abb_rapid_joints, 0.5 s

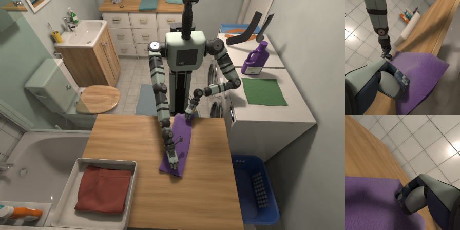R joints 73 3 53 15 5 -1 -57, 778 -148 834, 40 5 -92, 91 13 40, 0, tips 18 37 67, 16 34 101, 5 37 63, -8 34 56. L joints 41 34 98 119 -3 56 -122, 430 -29 834, 28 -19 -94, -77 54 -34, 0, tips 18 -37 68, 16 -33 100, 5 -36 63, -9 -33 56. Torso joints 740. Base. Camera 1093 -201 1821, -58 6 -81, 10 99 0
T_ROB_R: MoveAbsJ [73.5,2.5,53.3,14.5,4.6,-0.8,-56.6], vmax, fine, tool0;
T_ROB_R: g_MoveTo 0.0;
T_ROB_R: Set_thumb [17.9,37.4,67.4];
T_ROB_R: Set_index [15.6,34.1,101.5];
T_ROB_R: Set_middle [5.2,37.0,62.8];
T_ROB_R: Set_ring [-8.1,34.0,55.9];
T_ROB_L: MoveAbsJ [41.4,34.0,98.0,119.2,-3.1,56.2,-122.0], vmax, fine, tool0;
T_ROB_L: g_MoveTo 0.0;
T_ROB_L: Set_thumb [18.1,-37.0,67.5];
T_ROB_L: Set_index [15.9,-32.7,100.4];
T_ROB_L: Set_middle [4.8,-36.4,62.7];
T_ROB_L: Set_ring [-8.7,-33.4,56.1];
Set_torso [739.8];
Set_base [0.0,0.0,0.0];

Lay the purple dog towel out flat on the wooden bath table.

T_ROB_R: MoveAbsJ [75.4,3.6,53.2,21.9,5.3,3.9,-56.4], vmax, fine, tool0;
T_ROB_R: g_MoveTo 0.5;
T_ROB_R: Set_thumb [18.3,37.4,67.4];
T_ROB_R: Set_index [15.5,33.5,101.4];
T_ROB_R: Set_middle [5.2,37.0,62.7];
T_ROB_R: Set_ring [-8.1,34.1,55.9];
T_ROB_L: MoveAbsJ [40.9,29.4,92.9,118.7,-15.0,59.9,-130.1], vmax, fine, tool0;
T_ROB_L: g_MoveTo 0.2;
T_ROB_L: Set_thumb [18.1,-37.1,67.6];
T_ROB_L: Set_index [15.9,-31.3,100.5];
T_ROB_L: Set_ring [-8.7,-33.7,56.5];
